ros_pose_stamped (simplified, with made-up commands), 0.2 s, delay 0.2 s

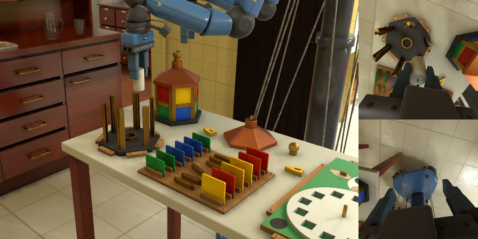R 449 -105 205, 0 0 -100, 0 -100 0, 94. L 432 453 201, 0 0 -100, -27 -96 0, 31. Base. Camera -34 1514 526, 28 -88 -38, -95 -31 1
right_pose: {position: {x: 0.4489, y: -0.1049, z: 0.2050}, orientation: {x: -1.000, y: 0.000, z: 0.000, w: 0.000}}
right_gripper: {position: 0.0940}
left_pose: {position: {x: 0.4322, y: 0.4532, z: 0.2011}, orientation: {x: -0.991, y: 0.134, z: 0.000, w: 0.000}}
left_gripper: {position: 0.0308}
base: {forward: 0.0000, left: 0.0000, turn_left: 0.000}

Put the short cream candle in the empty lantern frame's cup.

right_pose: {position: {x: 0.4490, y: -0.1048, z: 0.2050}, orientation: {x: -1.000, y: 0.000, z: 0.000, w: 0.000}}
left_pose: {position: {x: 0.4474, y: 0.4966, z: 0.1467}, orientation: {x: -0.990, y: 0.138, z: 0.000, w: 0.001}}
left_gripper: {position: 0.0000}
base: {forward: -0.0001, left: -0.0001, turn_left: 0.000}
